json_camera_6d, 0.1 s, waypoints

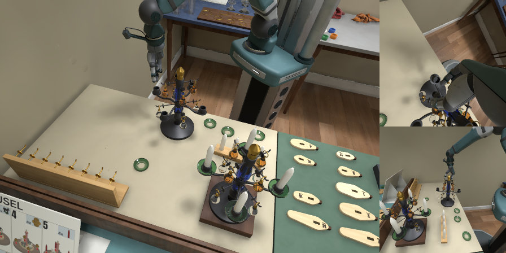R -130 -182 903, 0 97 24, 6 -24 97, 23, tips 15 20 124, 15 73 125, 7 43 74. Base. Camera 785, 8 -67 -73
{"arm": {"position": [-0.130, -0.182, 0.903], "rotation": [-0.998, -0.018, 0.054, 0.057, -0.240, 0.969], "gripper": 0.023, "thumb": [0.015, 0.020, 0.124], "index": [0.015, 0.073, 0.125], "middle": [0.007, 0.043, 0.074]}, "base": [0.000, 0.000, 0.000]}

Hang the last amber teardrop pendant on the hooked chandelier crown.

{"arm": {"position": [-0.131, -0.183, 0.903], "rotation": [-0.998, -0.042, 0.056, 0.064, -0.231, 0.971], "gripper": 0.024, "thumb": [0.014, 0.020, 0.124], "index": [0.015, 0.073, 0.125], "middle": [0.007, 0.043, 0.074]}, "base": [0.000, 0.000, 0.000]}
